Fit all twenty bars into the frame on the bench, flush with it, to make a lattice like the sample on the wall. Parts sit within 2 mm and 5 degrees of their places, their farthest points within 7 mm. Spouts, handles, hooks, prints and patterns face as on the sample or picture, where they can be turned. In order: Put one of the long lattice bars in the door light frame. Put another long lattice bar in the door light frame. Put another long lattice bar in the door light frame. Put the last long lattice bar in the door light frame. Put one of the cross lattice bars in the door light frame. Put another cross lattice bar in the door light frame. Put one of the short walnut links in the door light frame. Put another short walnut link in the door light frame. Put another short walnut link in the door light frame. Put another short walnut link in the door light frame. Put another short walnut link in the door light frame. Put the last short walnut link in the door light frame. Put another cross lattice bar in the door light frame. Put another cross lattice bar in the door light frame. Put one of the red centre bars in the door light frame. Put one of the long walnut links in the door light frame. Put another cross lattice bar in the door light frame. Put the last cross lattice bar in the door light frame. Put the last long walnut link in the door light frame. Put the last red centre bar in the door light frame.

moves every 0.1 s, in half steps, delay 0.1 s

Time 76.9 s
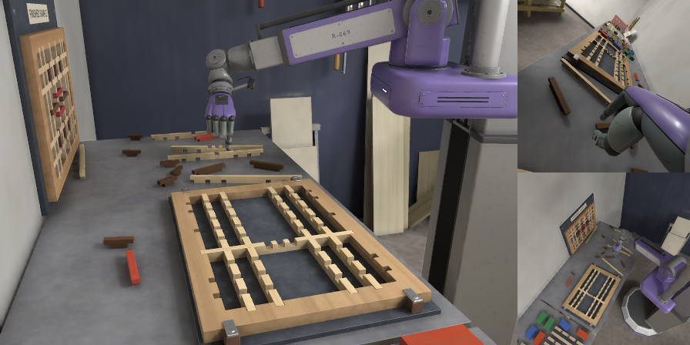C520 R482586540501600497507497400007t515529622i515566623m507536587r491531578l482532570e499530564

R474504615504504501500
R474508612503504500500
R477512598503504500500
R479518584503504500500
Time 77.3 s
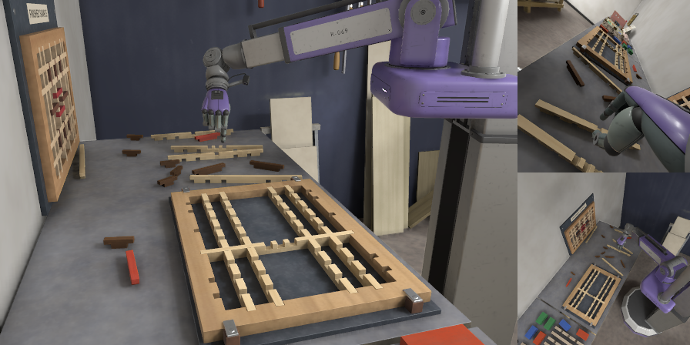C520 R476587564500600498503498400007t515529622i515566623m507536587r491531578l482532570e495531582

R486522557
R493524535503502500500
R499518516
hold
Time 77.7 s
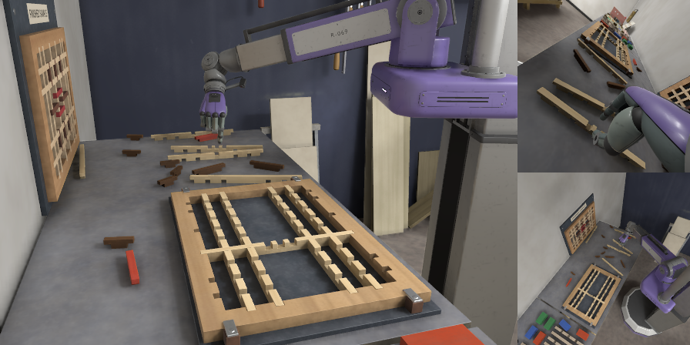C520 R474591575500600499502499400007t515529622i515566623m507536587r491531578l482532570e491534593

hold
R500498500
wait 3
R501498499
hold
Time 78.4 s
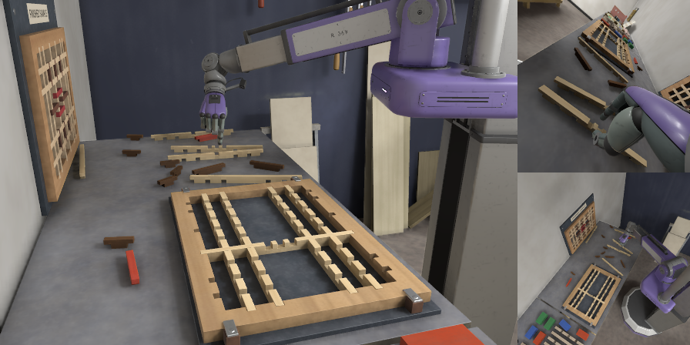C520 R473592575500600500502500400007t515529622i515566623m507536587r491531578l482532570e491535593

hold
hold
R500514500
R500528500t500501501i500498500
R501528501t500504500i501495499
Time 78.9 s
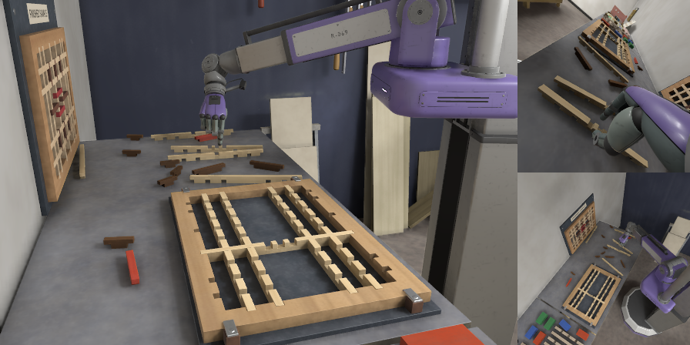C520 R473593575500600500502500400007t515529622i515566623m507536587r491531578l482532570e491536593

R503518500
R503508500t500505500i500498500
Rt500504500i499502500
Rt500504500
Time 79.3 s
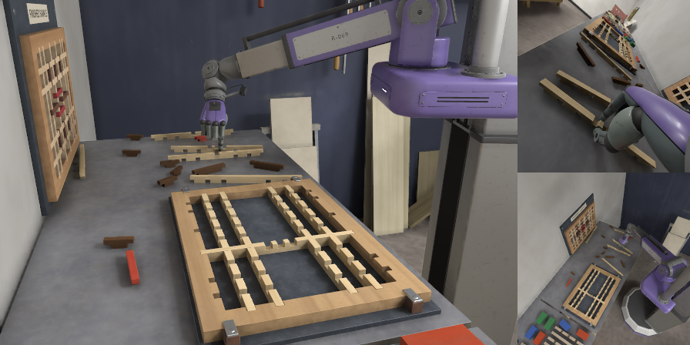C520 R474597575500600500502500400000t515534622i516562622m507536587r491531578l482532570e491540593

Rt500504500i500499500
Rt500504500i501496499
Rt500504500i501495499
Rt500501499i500499500
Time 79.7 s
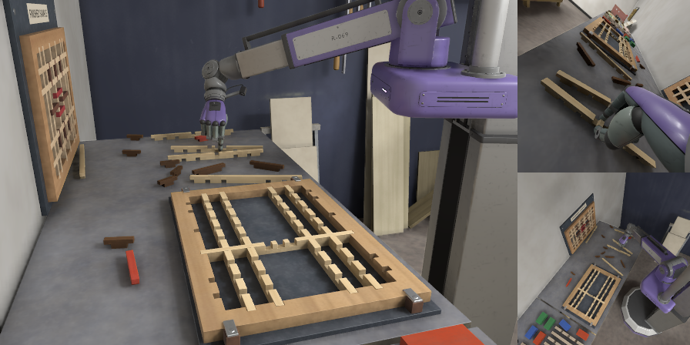C520 R474597575500600500502500400000t515537622i516562622m507536587r491531578l482532570e491540593

Rt500506497i500495499m500499497r500499497l501500498
Rm500498496r500499496l501499496
Rm500498496r500499496l502499496
Rm500498496r500499496l502499496
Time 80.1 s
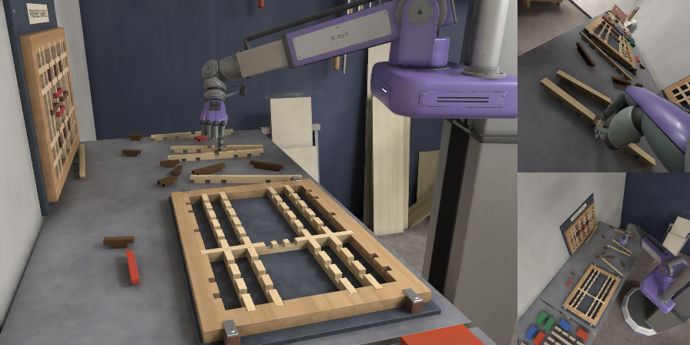C520 R474597575500600500502500400000t515538621i516561622m507535585r491531576l482532568e491540593

Ri501495499m500498496r500499496l501500496
Rm500498496r500499496l501500497
R500488500t501505499m500499496r500499496l501500498
R500466500
R503446489m500500497r500500496l500500499
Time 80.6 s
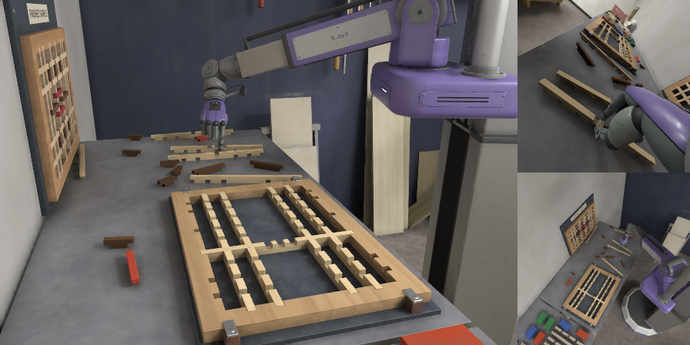C520 R473596575500600500502500400000t515538621i516561622m507533580r492529571l483531562e491539593

R507436467499498501500
R507444439499496501500m500500497
R511460412499496501500
R513478395499494501500
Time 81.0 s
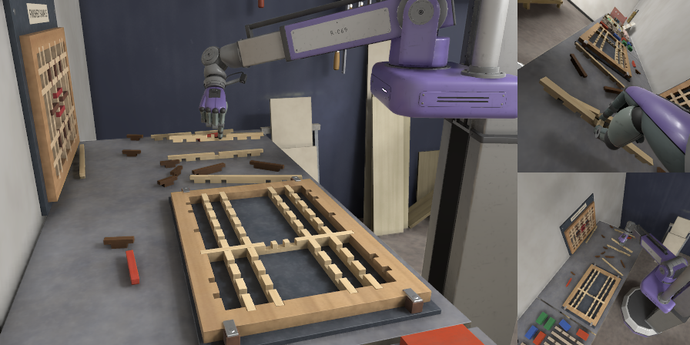C520 R474586569500600500503500400000t515538622i516561622m507533577r492529569l483531561e492530588

R516490390
R517496388497494500500
R519498390497494500500
R522500390
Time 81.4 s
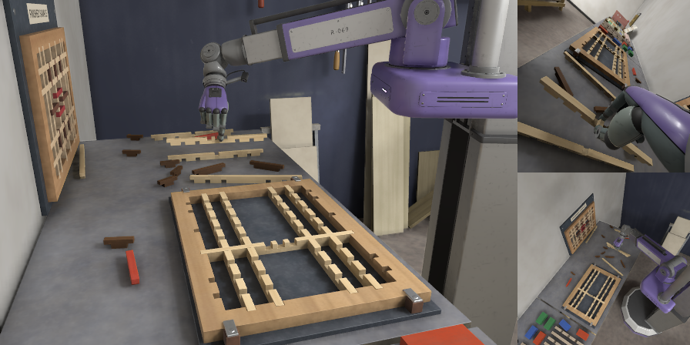C520 R476583548499600499506500400000t515538622i516561622m507533575r492529569l483531561e495527570

R523500391499496501500
R525500389496494501500
R525498392496494501500
R526498391496494501500
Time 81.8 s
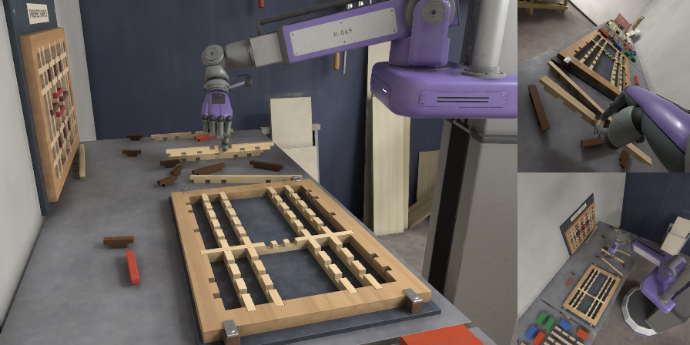C520 R481583526499600499510499401000t515538622i516561622m507533575r492529569l483531561e499527551

R527498392
R530500392496496501500
R533500392496494501500
R535498394497494500500
